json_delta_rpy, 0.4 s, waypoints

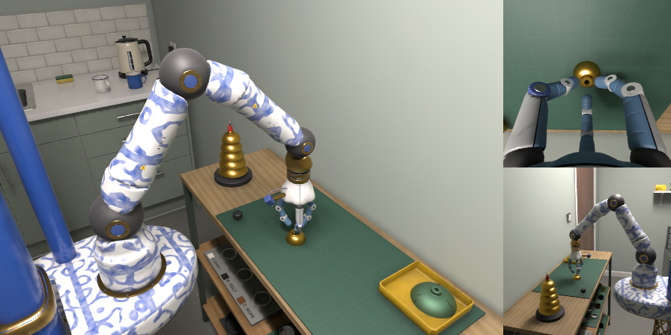R 485 -108 62, 0 0 -100, 56 83 0, 28, tips 0 -22 146, 19 11 147, -19 11 147. Base. Camera -52 -680 706, 49 71 -51, 81 -58 -3

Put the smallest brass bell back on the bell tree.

{"arm": {"position": {"x": -0.4, "y": 0.0, "z": -24.0}, "thumb": {"thumb_x": 0.0, "thumb_y": 0.5, "thumb_z": -0.1}, "index": {"index_x": -0.1, "index_y": 0.0, "index_z": -0.5}, "middle": {"middle_x": 0.4, "middle_y": 0.0, "middle_z": -0.4}}, "base": {"forward": 0.1, "left": 0.1, "turn_left": 0.0}}
